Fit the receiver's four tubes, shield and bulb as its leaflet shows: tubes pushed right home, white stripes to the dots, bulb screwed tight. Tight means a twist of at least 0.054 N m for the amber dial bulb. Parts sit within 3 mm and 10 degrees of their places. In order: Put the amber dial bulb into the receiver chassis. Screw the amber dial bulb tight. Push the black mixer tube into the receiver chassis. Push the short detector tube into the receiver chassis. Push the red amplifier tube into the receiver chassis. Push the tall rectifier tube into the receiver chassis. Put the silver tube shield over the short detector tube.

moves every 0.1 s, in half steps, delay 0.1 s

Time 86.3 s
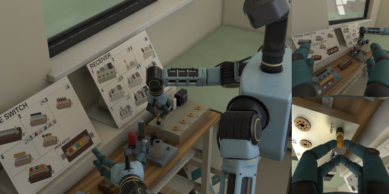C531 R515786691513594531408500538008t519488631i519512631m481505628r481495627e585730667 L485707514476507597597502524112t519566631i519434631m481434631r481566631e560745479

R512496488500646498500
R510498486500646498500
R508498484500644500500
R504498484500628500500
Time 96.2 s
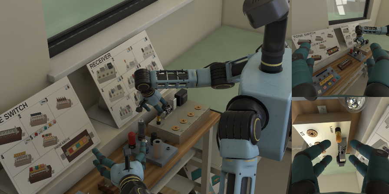C531 R510776682518586548413492548036t518474631i519526631m481526631r481474631e575727661 L485707515476507597597502524112t519566631i519434631m481434631r481566631e560745479

R510512454518374496500e593508561
R517512450518374498500e597492565
R519512448518374498500
R523512444518374500500
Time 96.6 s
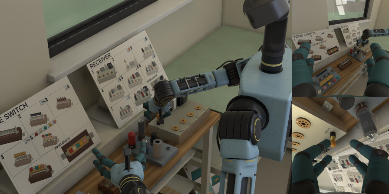C531 R511778675481580557403493478036t518474631i519526631m481526631r481474631e590730670 L485707515476507597597502524112t519566631i519434631m481434631r481566631e560745479

R527512442518374504500
R529510442516380506500
R531510446514390506500
R526506456510410506500
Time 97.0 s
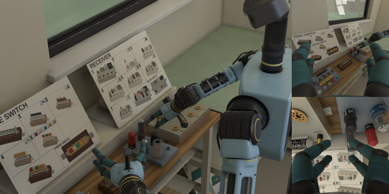C531 R514780665445574539440497420036t518474631i519526631m481526631r481474631e607724680 L485707515476507597597502524112t519566631i519434631m481434631r481566631e560745479

R520504466508430506500
R512500482504456506500
hold
R502498500
